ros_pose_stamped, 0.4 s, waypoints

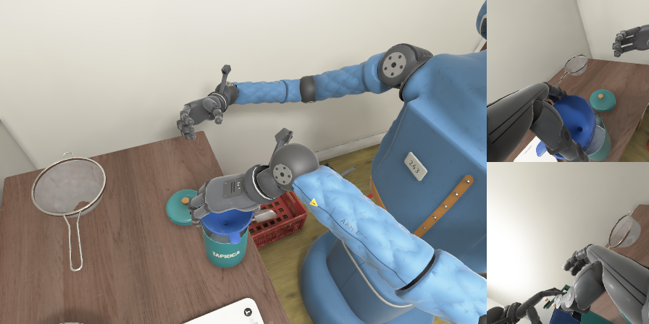R 613 -320 995, 8 96 26, 100 -8 0, 50, tips 17 14 123, 27 80 124, 6 81 124, -16 80 121. L 637 -93 962, -7 -15 -99, -93 38 1, 96, tips 17 14 121, 29 -109 122, 6 -104 125, -17 -102 121. Camera 749 225 1491, -27 -60 -76, -93 37 4
right_pose: {position: {x: 0.6132, y: -0.3200, z: 0.9951}, orientation: {x: -0.450, y: -0.412, z: -0.583, w: 0.537}}
right_gripper: {position: 0.0503}
right_thumb: {thumb_x: 0.0169, thumb_y: 0.0135, thumb_z: 0.1233}
right_index: {index_x: 0.0266, index_y: 0.0799, index_z: 0.1245}
right_middle: {middle_x: 0.0056, middle_y: 0.0807, middle_z: 0.1243}
right_ring: {ring_x: -0.0156, ring_y: 0.0802, ring_z: 0.1209}
left_pose: {position: {x: 0.6371, y: -0.0927, z: 0.9621}, orientation: {x: 0.557, y: -0.827, z: 0.042, w: 0.071}}
left_gripper: {position: 0.0960}
left_thumb: {thumb_x: 0.0168, thumb_y: 0.0143, thumb_z: 0.1211}
left_index: {index_x: 0.0294, index_y: -0.1087, index_z: 0.1221}
left_middle: {middle_x: 0.0056, middle_y: -0.1044, middle_z: 0.1246}
left_ring: {ring_x: -0.0175, ring_y: -0.1015, ring_z: 0.1209}

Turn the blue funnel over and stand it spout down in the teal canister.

right_pose: {position: {x: 0.6130, y: -0.3196, z: 0.9954}, orientation: {x: -0.450, y: -0.413, z: -0.583, w: 0.537}}
right_gripper: {position: 0.0500}
right_thumb: {thumb_x: 0.0168, thumb_y: 0.0137, thumb_z: 0.1233}
right_index: {index_x: 0.0269, index_y: 0.0806, index_z: 0.1240}
right_middle: {middle_x: 0.0056, middle_y: 0.0809, middle_z: 0.1245}
right_ring: {ring_x: -0.0154, ring_y: 0.0803, ring_z: 0.1208}
left_pose: {position: {x: 0.6360, y: -0.1047, z: 0.9111}, orientation: {x: 0.548, y: -0.835, z: 0.007, w: 0.046}}
left_gripper: {position: 0.0893}
left_thumb: {thumb_x: 0.0166, thumb_y: 0.0054, thumb_z: 0.1231}
left_index: {index_x: 0.0284, index_y: -0.0979, index_z: 0.1256}
left_middle: {middle_x: 0.0056, middle_y: -0.0952, middle_z: 0.1255}
left_ring: {ring_x: -0.0176, ring_y: -0.1015, ring_z: 0.1209}
